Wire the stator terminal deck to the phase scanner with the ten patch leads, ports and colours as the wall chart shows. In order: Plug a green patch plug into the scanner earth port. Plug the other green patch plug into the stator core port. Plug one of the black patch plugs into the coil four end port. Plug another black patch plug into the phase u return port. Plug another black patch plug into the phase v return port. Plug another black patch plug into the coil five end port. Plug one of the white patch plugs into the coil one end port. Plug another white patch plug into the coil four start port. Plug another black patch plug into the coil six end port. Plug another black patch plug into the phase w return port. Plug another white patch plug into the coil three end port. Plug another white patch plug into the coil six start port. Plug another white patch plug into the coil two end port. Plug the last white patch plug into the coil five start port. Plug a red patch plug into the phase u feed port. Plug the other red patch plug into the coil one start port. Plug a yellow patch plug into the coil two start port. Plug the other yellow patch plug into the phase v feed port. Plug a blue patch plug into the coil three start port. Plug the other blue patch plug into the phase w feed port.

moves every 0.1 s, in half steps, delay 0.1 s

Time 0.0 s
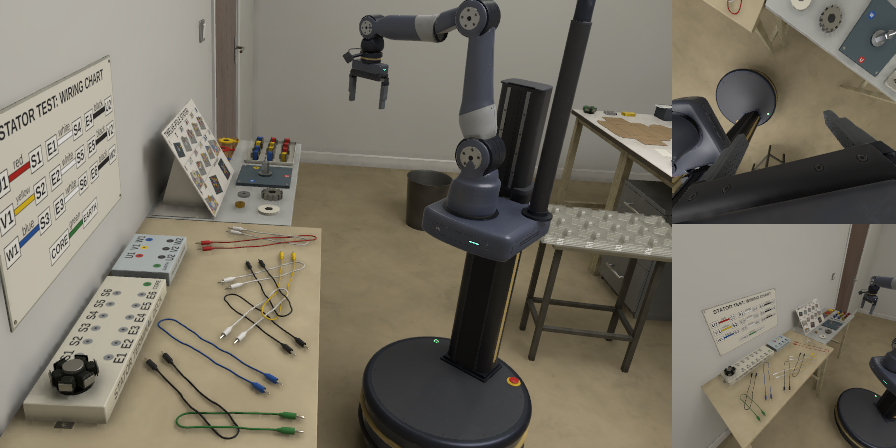C525 R529612719500600500425500566110e594537667

hold
B502501498
B506505493
B513510485
B520515477
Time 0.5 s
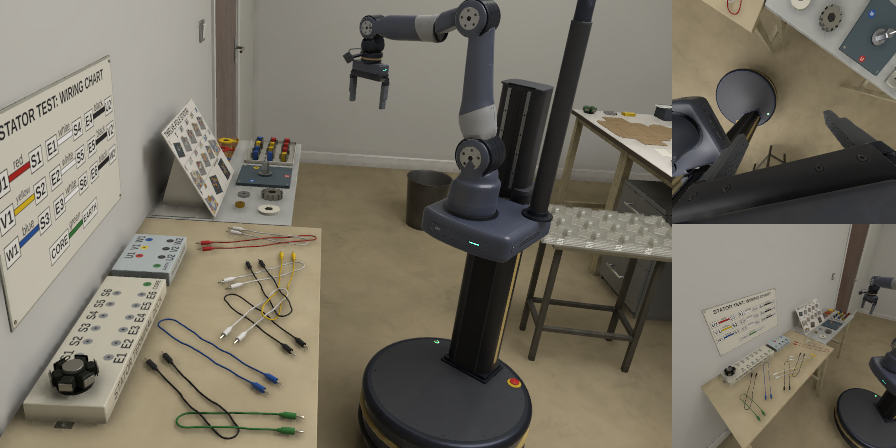C525 R529613719500600500426500567110e594537666

B526519471
B531523465
B537527458
B543531452
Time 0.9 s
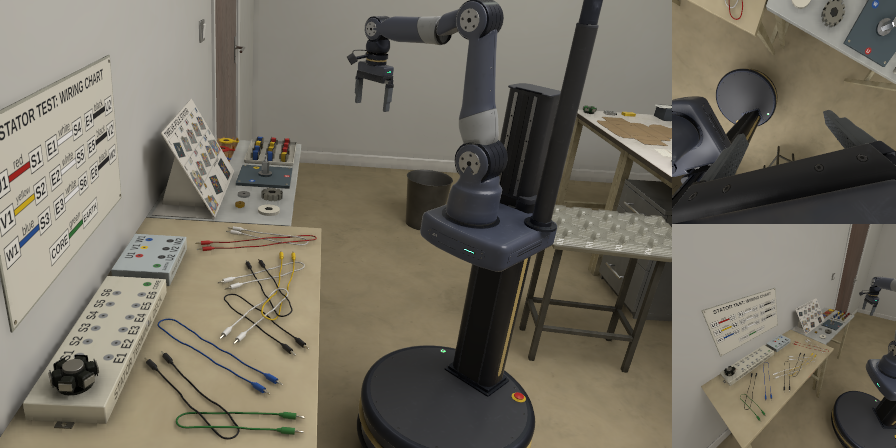C525 R533612713500600500432500573110e592537655

B547534447
B550535444
B553537440
R498500498 B555539438
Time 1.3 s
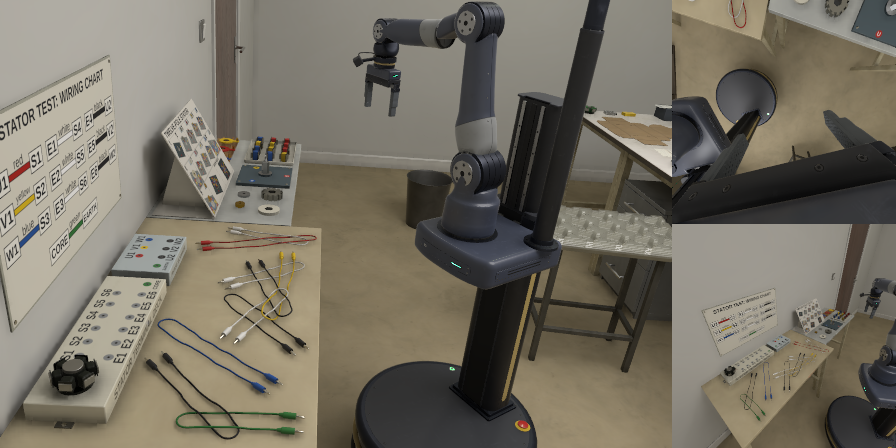C525 R538612699500600500446500584110e587537634

B558540436
B558540436
B556539437
B555539438
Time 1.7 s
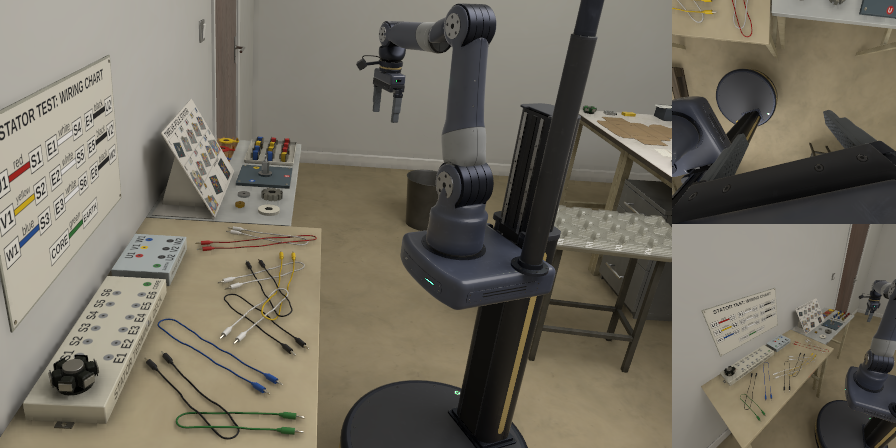C525 R541612683500600500464500593110e577537611

B555538439
B551536444
B547533447
B543531451
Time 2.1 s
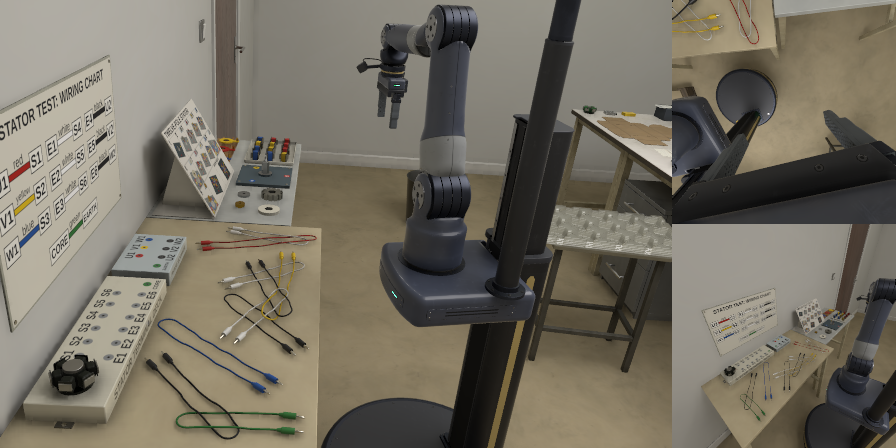C525 R541612669500600500481500598110e563537591

B538528457
B534525462
B528520469
B522516475
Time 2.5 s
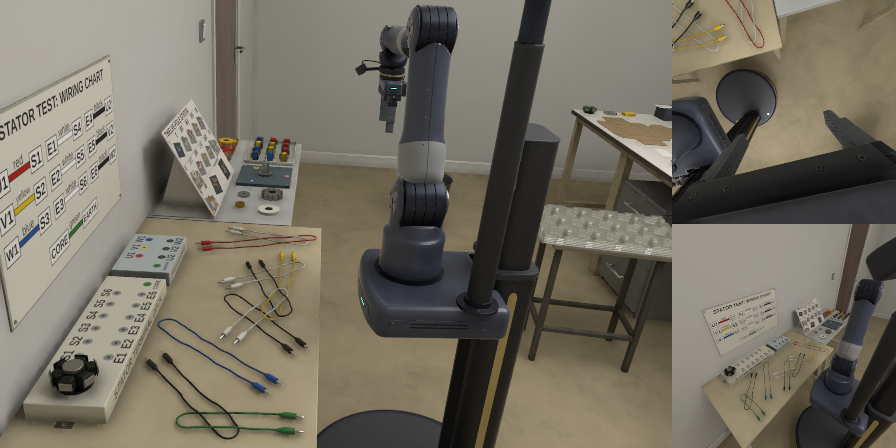C525 R539612659500600500494500600110e550537578

B515511482
B508507490
hold
hold
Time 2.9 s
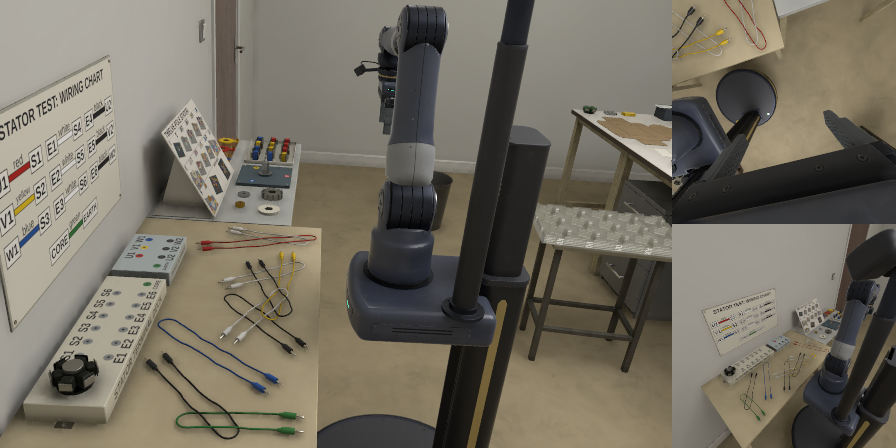C525 R539612655500600500499500600110e544537573

hold
hold
hold
R499502498
R500514500e500514500
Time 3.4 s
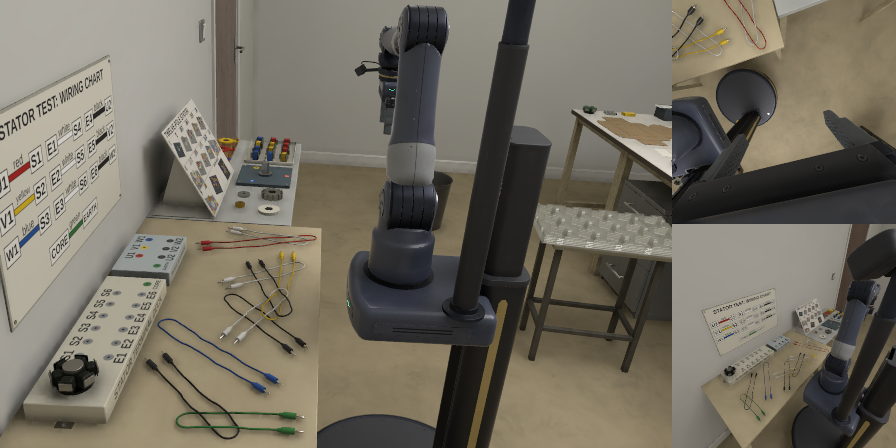C525 R539612656500600500499500600110e544537573

R500530500e500532500
R500542500e500542500
R499542498e500542500
R499534498e499538498
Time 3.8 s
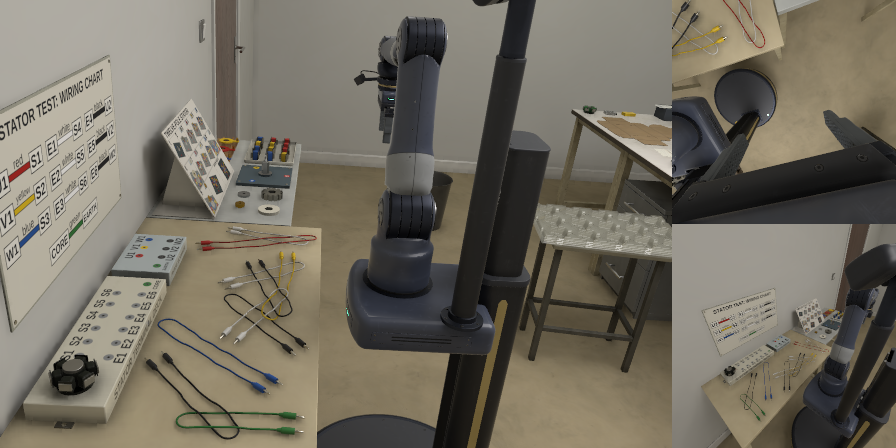C525 R539620656500600500499500600110e544542573

R499516498e499522498
hold
R500500500
hold
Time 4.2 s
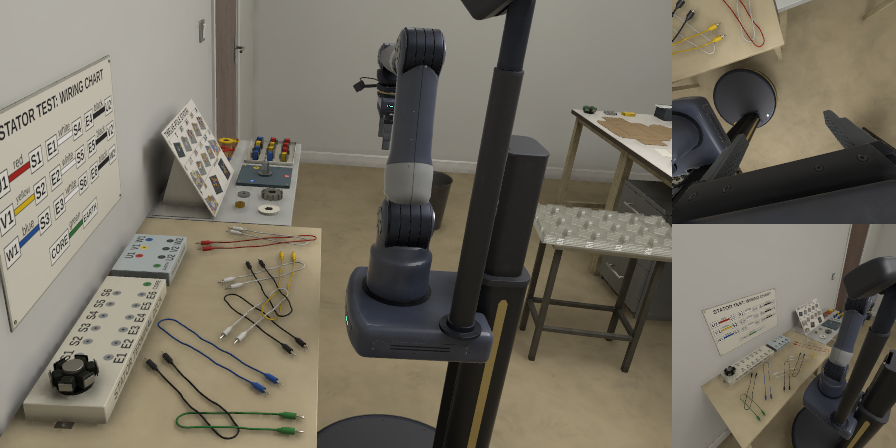C525 R539623656500600500499500600110e544548573

hold
hold
E512503
E539509
E571517
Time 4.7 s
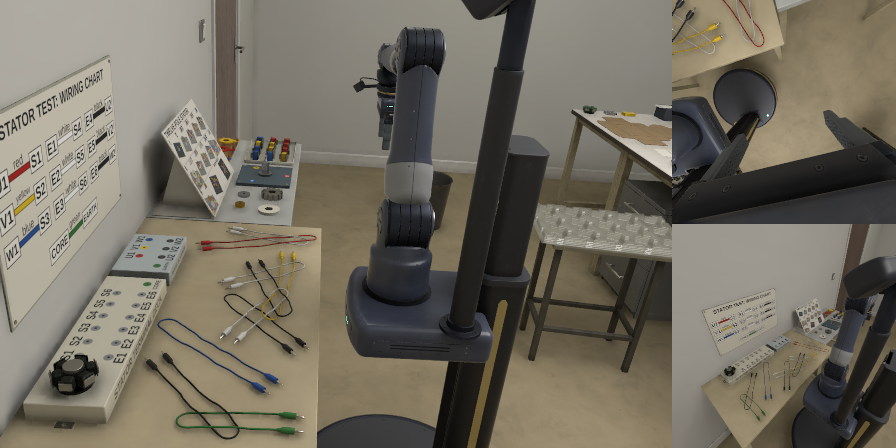C525 R539623656500600500499500600110e544548573

E592522
E594523
E574518
hold
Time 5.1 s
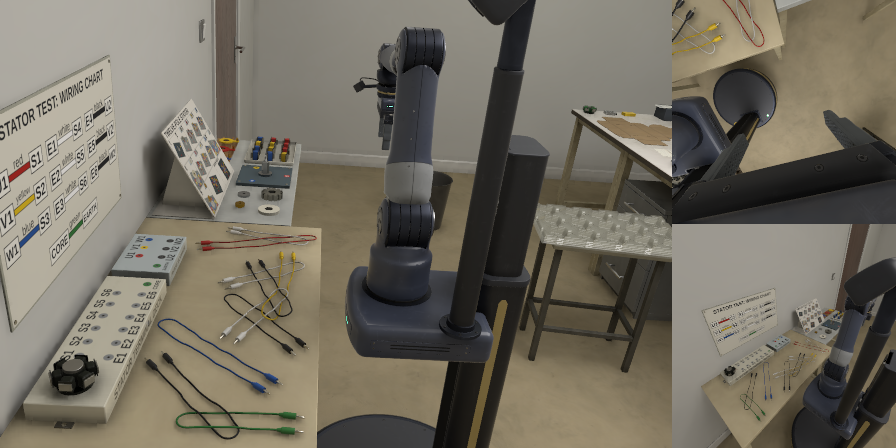C525 R539623656500600500499500600110e544548573

hold
hold
hold
hold
hold
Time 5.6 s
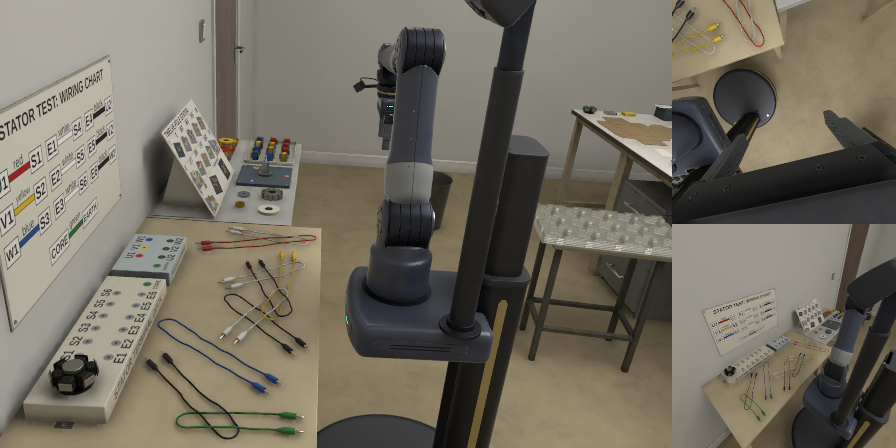C525 R539623656500600500499500600110e544548573

hold
R490496488500498500460
R478492474502494500460
R464486456504492500460
R455486439504492500460
R445488429506492500460
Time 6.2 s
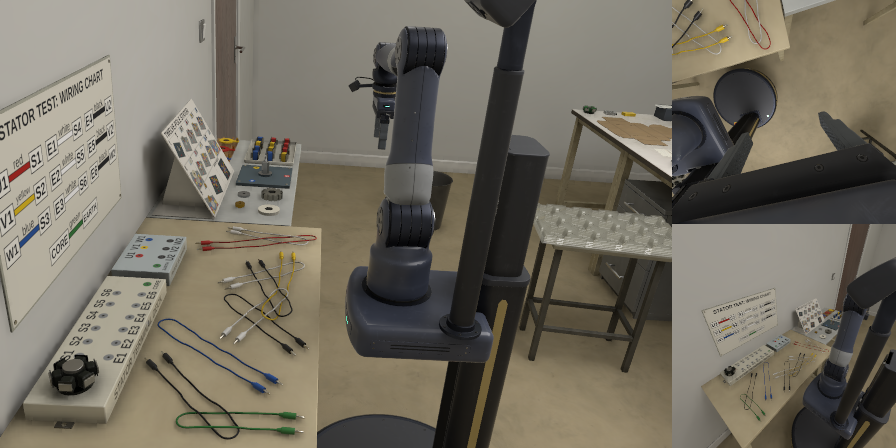C525 R534622650500600502495498600092e544547567

R437492421506494502460
R435498417508496504460
R435502419510500504461
R435506421510502506500
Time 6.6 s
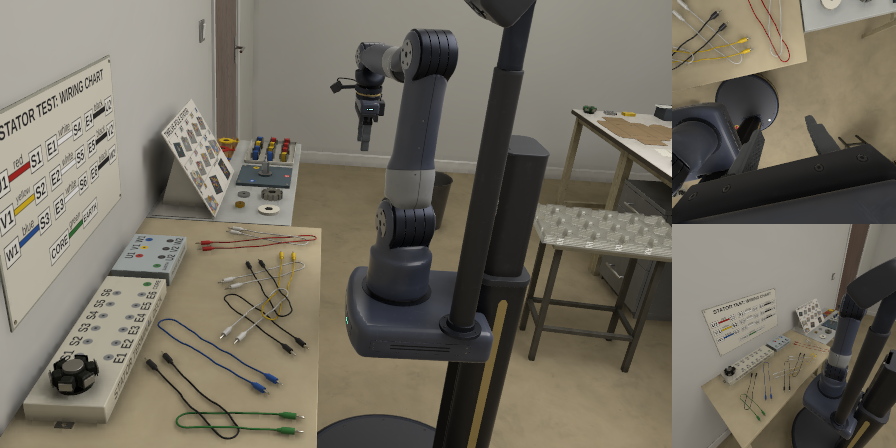C525 R521620633499600507490492599056e547546550

R435512421508502508500
R433516421506500510500
R433518421506498512500
R435522421504496510500
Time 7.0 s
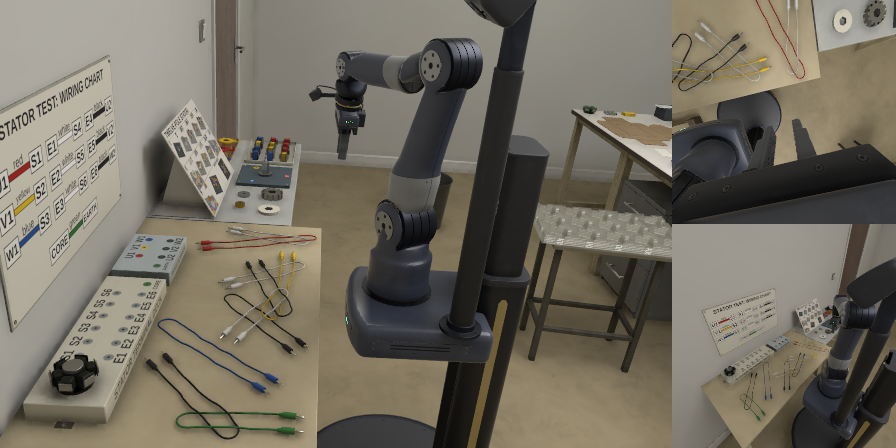C525 R507623616494599515492485599026e556548538

R433524419500494510500
R435528421498494510500
R435530421496494508500
R435532419494494506500
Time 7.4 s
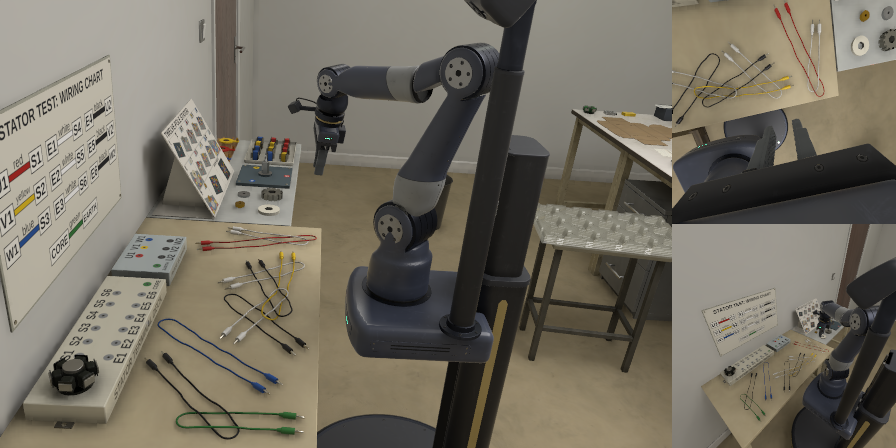C525 R493628598486598516490482598026e565549539

R435534419494494506500
R437534419492496504500
R437536419492498502500
R437538421492500502500
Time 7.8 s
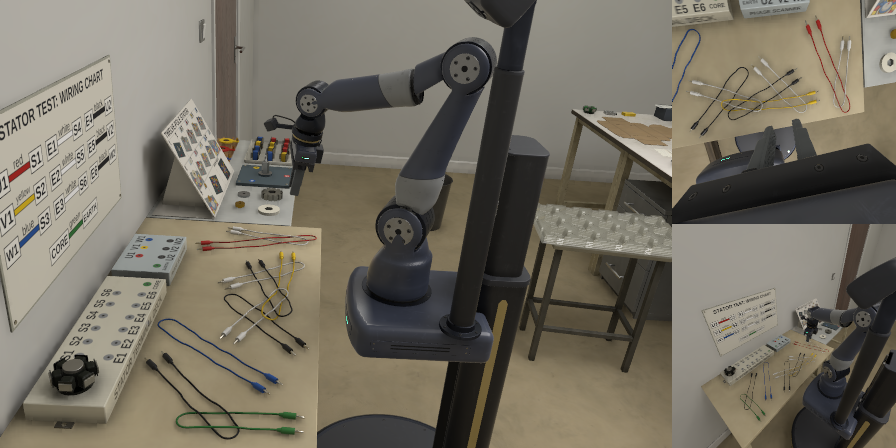C525 R481634582483598513486485598026e564548548

R437538421492502502500
R437536421492504502500
R437536421492506502500
R437538421492510502500
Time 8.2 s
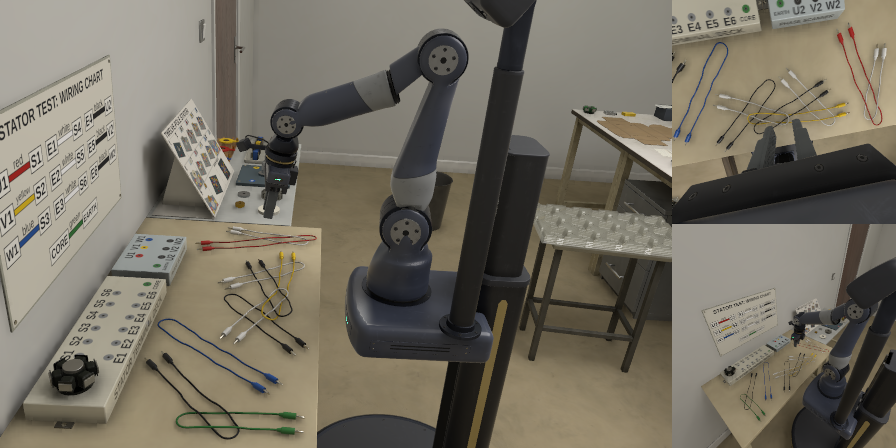C525 R467642564482598508487490599026e550546554

R435540421492512504500
R437540421492512504500
R439538421492512504500
R437540421494510504500
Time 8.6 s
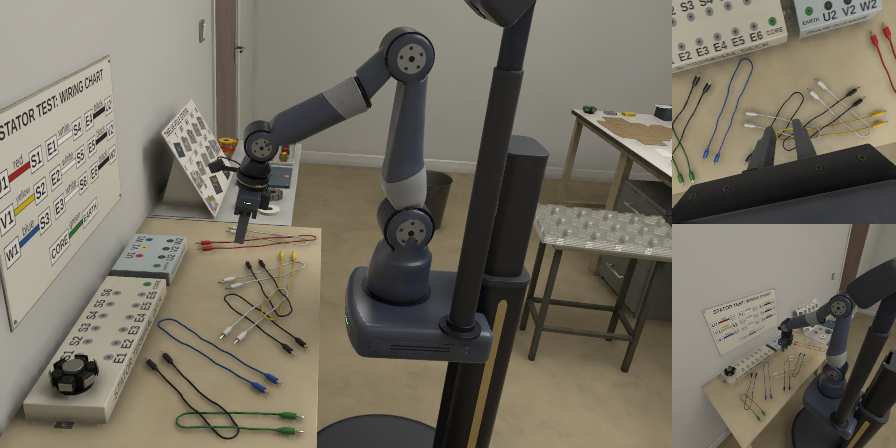C525 R452652545481598504496495600026e533547552

R437542423494508504500
R441540425494504502500
R447536433496498502500
R457530446
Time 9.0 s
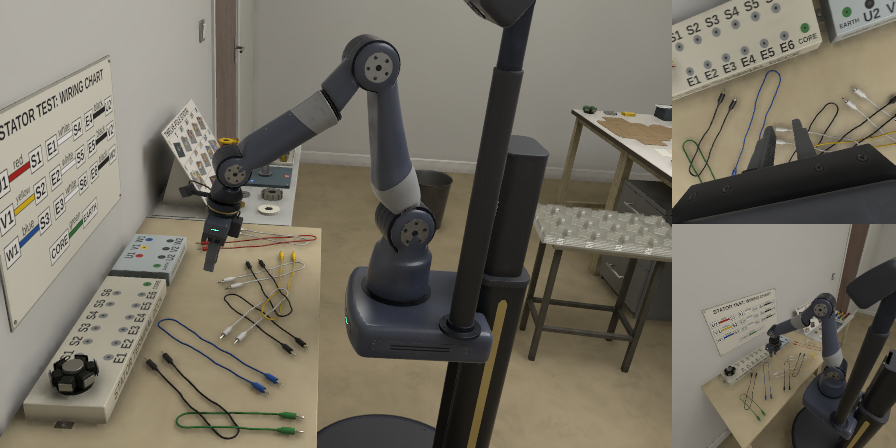C525 R439660528480598502502499600026e515551545

R466524460498496500500
R478516474
R486510484
R494504494
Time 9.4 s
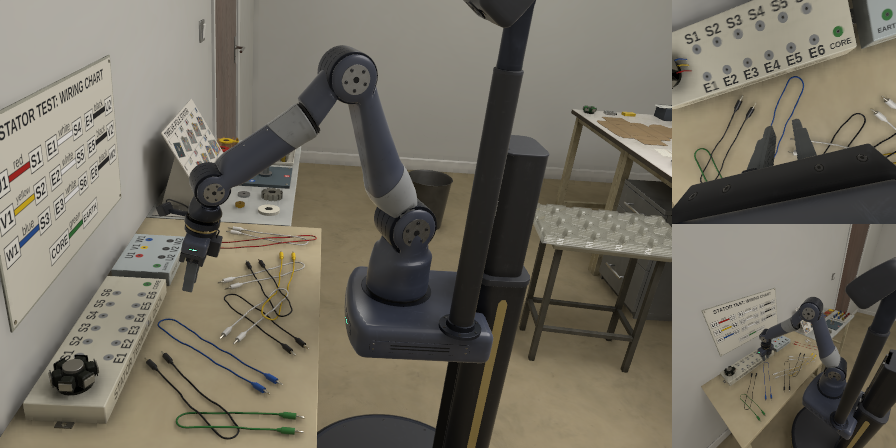C525 R432666518480598500499499600026e506556540

R496500498
hold
hold
hold
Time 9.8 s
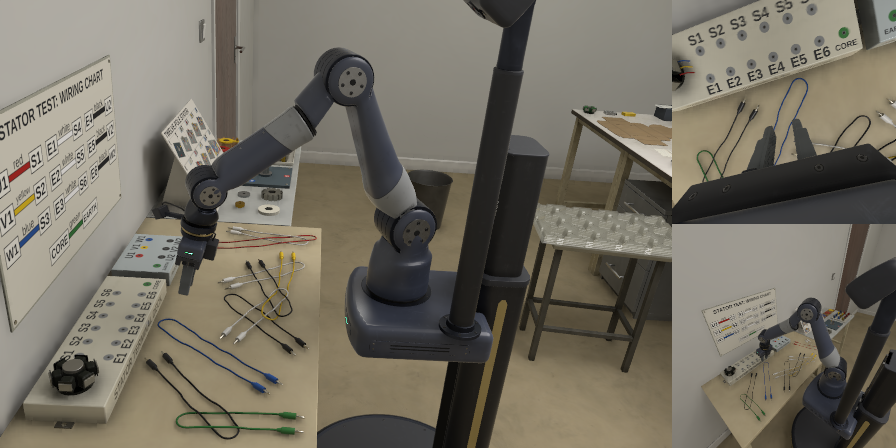C525 R430667517479598500499500600026e505557539

hold
hold
R502498504
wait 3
R510500488500498500500
R520500472500498498500
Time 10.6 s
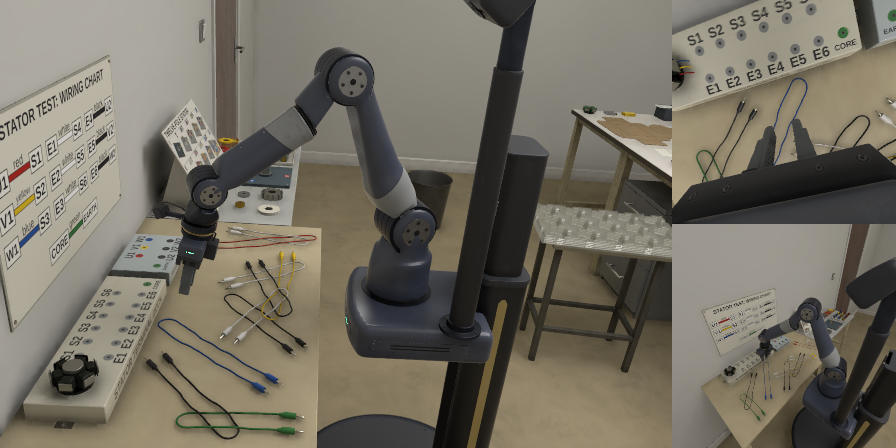C525 R431667517479598500499500600026e505556540

R535500452498500490500
R545502436498502482500
R557506423498502468500
R565510415498502456500
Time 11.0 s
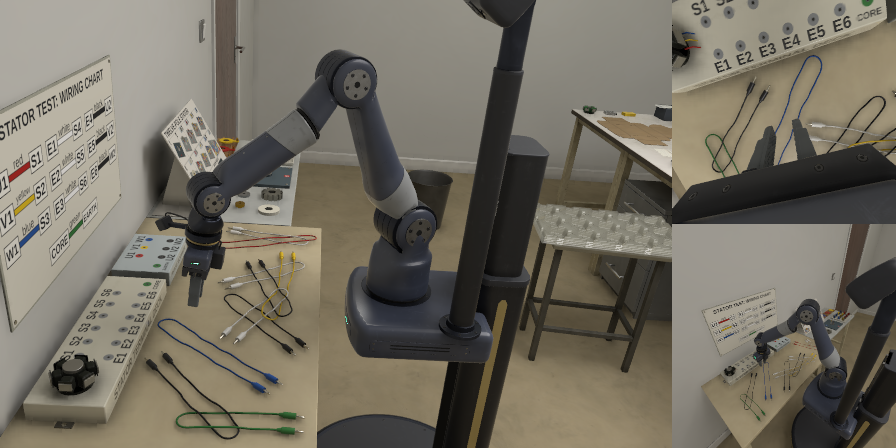C525 R437667507487599499499500600026e506557536

R565514411497504452500
R567516409497504450500
R567518413497504450500
R567520413497502450500
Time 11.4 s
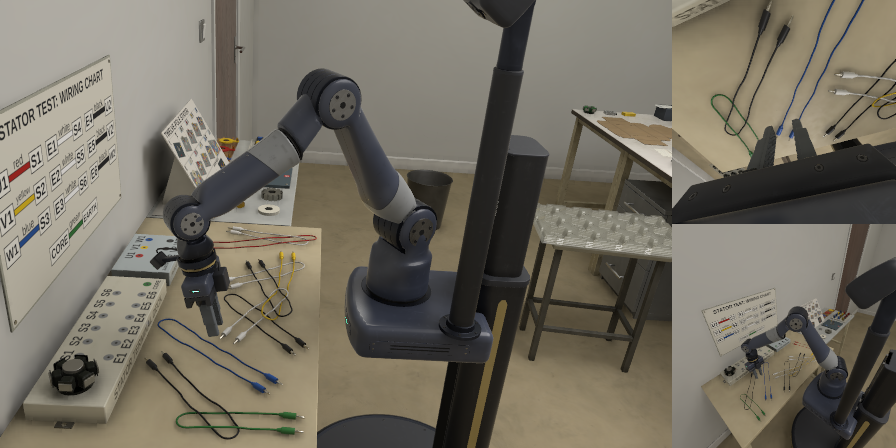C525 R453671485525597498502501600026e498564525

R565524415499502450500
R565528415499504452500
R559534421498504456500
R553536431498502462500
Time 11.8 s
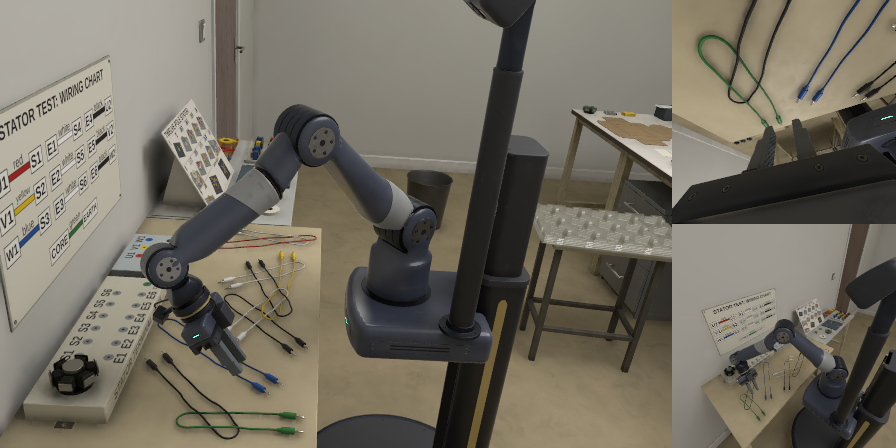C525 R466676468555584497505500600026e489578512

R541534444498502474500
R528528460498502488500
R518520474
R512514484498500498500
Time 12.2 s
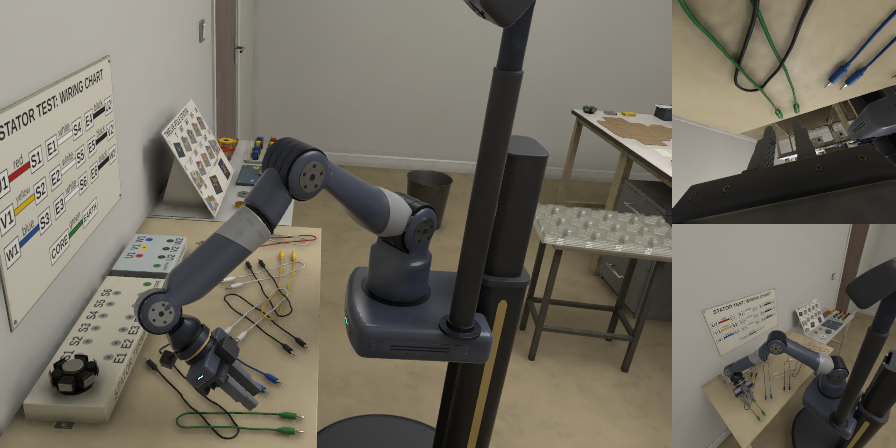C525 R475684454570571496506500600026e485591503

R506508494
hold
R502500500
hold
hold
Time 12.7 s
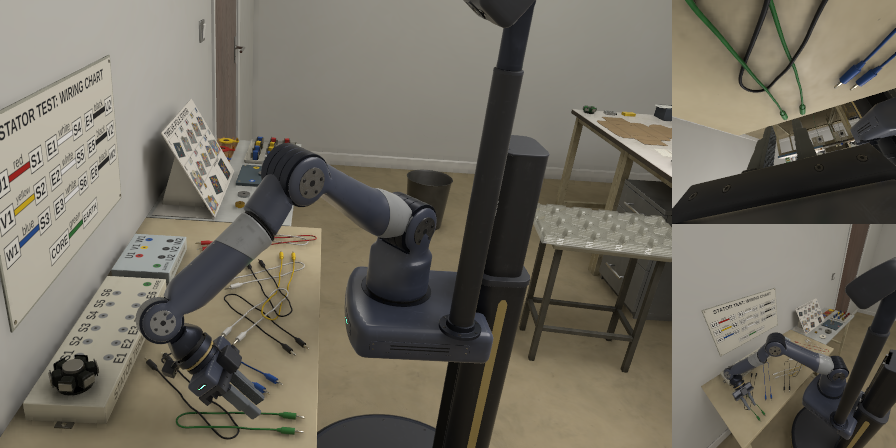C525 R476686453571571496506500600026e485593501

hold
R510502500
R524508500
R538518498
R548526497500498500500
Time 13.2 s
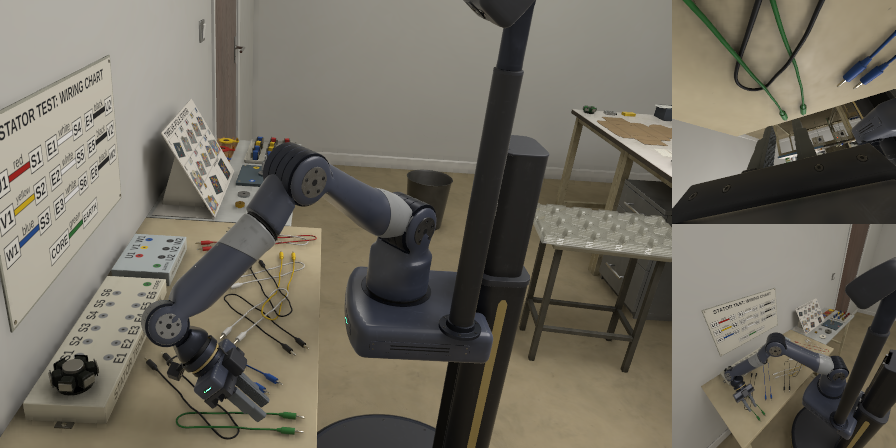C525 R480687452571571496506500600026e486593500

R548530497
R542532498
R526530500
R510522500
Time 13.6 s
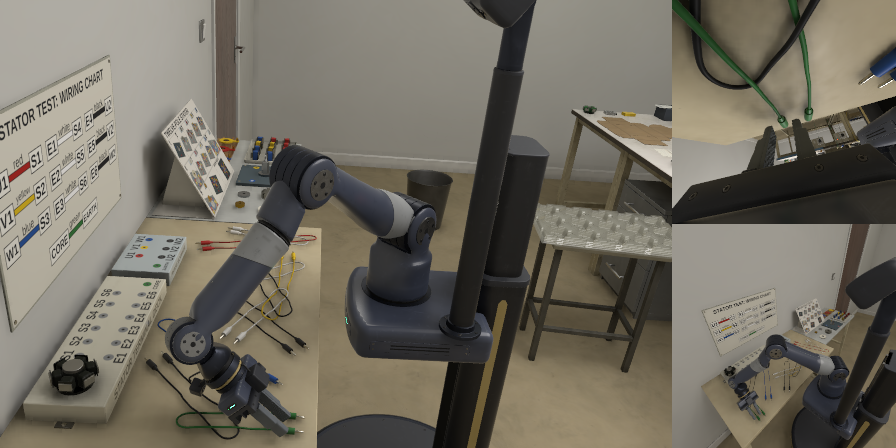C525 R489694451571571497505500600026e489593497

R504512502
R502504502
R502504502500500502474
hold
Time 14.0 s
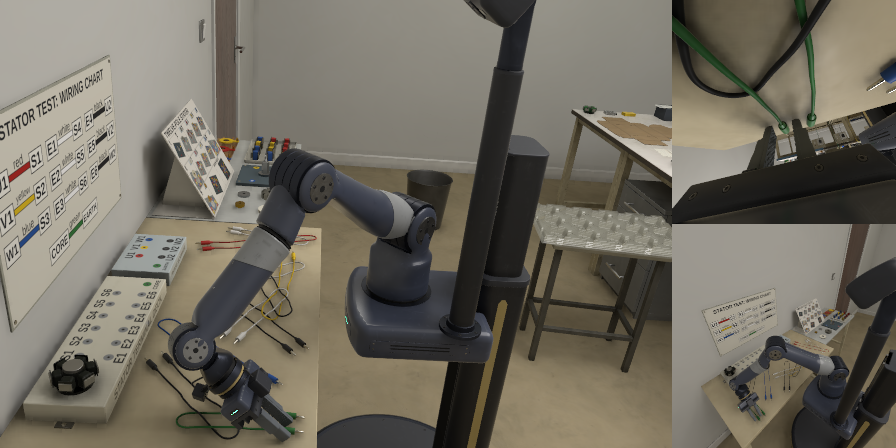C525 R490696451571570497505500600026e489594496

hold
hold
hold
hold
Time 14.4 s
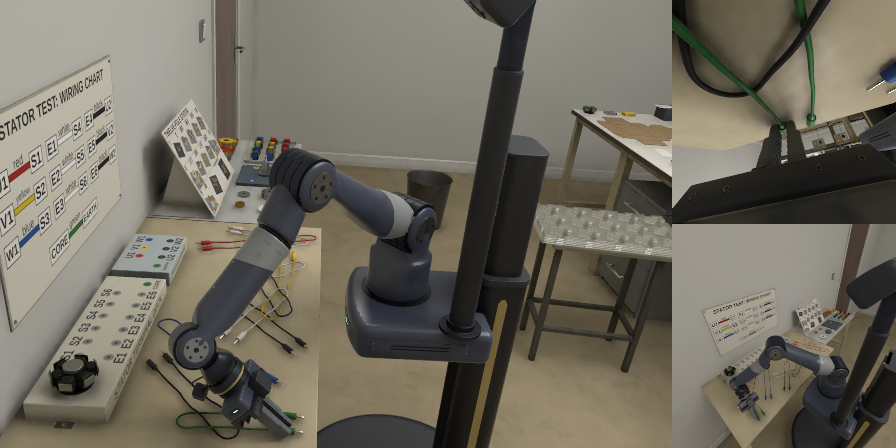C525 R490696451570571497505500600010e489594496

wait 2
R498488502
R490470502
R472446504
R454432503
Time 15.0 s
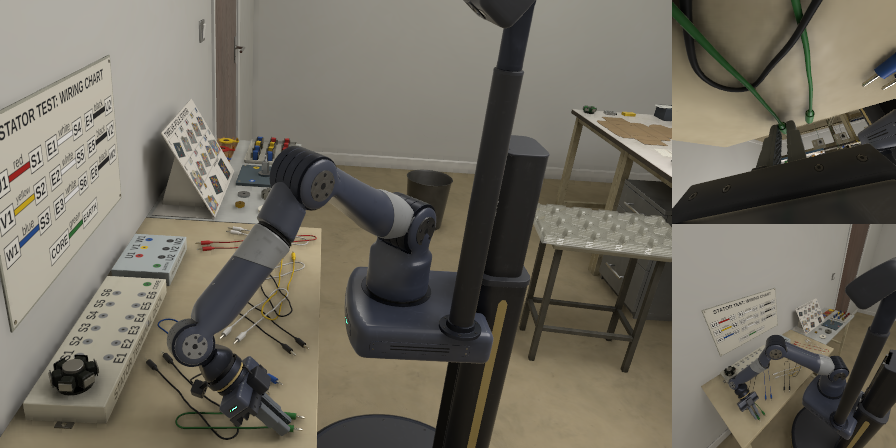C525 R489694451570571497505500600010e489592497

R430422503494504506500
R408420503490508514500
R390424503486510524500
R380430503484510534500
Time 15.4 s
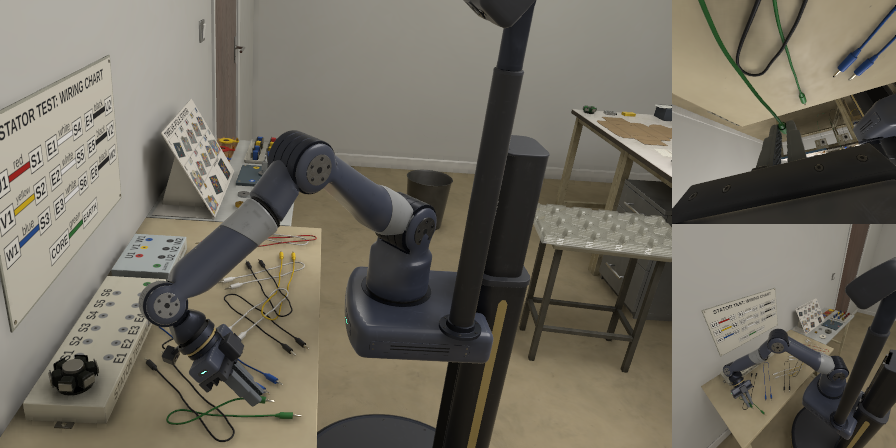C525 R473677452566574492508504600010e488587504

R378430503486508542500
R380428503487506546500
R384418503487504550500
R392408503487502552500
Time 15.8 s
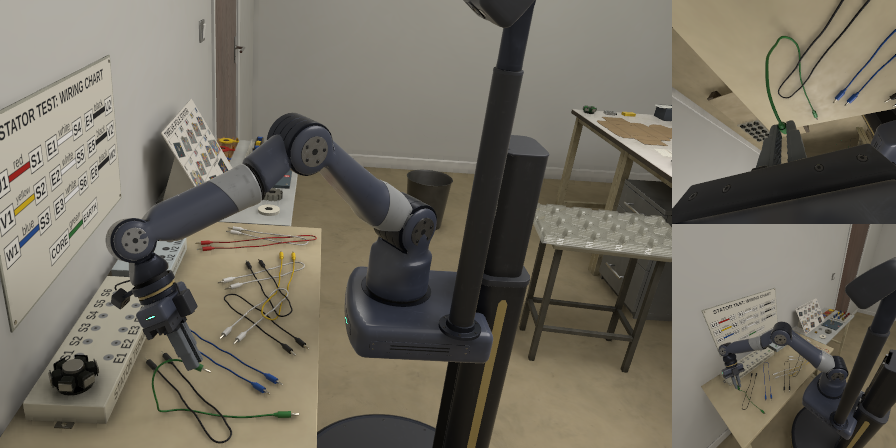C525 R450663452545587480511517598010e486582512

R404398507489500552500
R416390511493500552500
R430384517495500552500
R444380523495500550500
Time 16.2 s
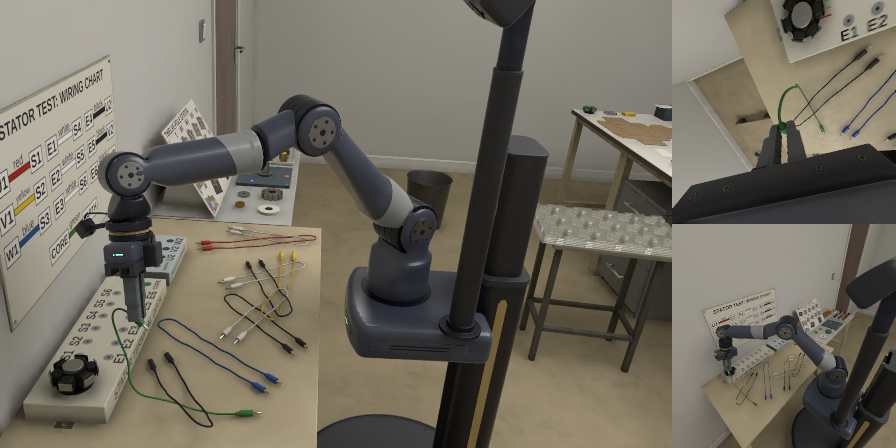C525 R424640453505596472502528596010e491574517

R460384534497500546500
R472388542500500544500
R483394556504500540500
R497404568506500536500
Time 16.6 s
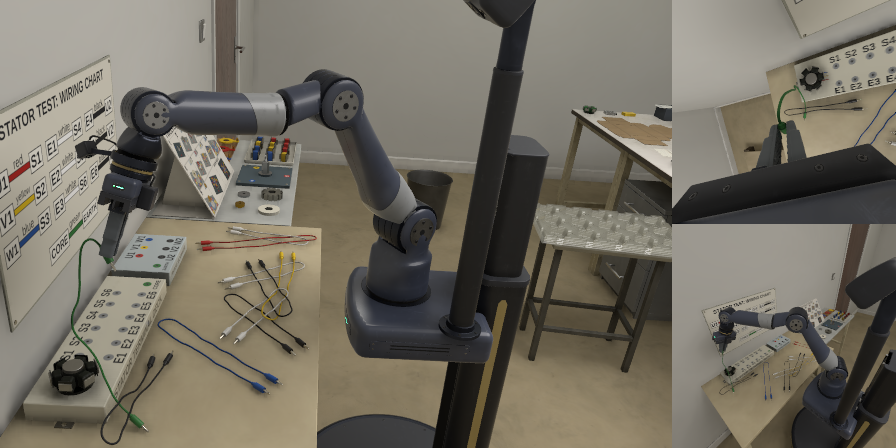C525 R414614460472591470491529595010e501563525

R511410578508500534500
R523420584510502530500
R535432596512504528500
R543446606514506524500
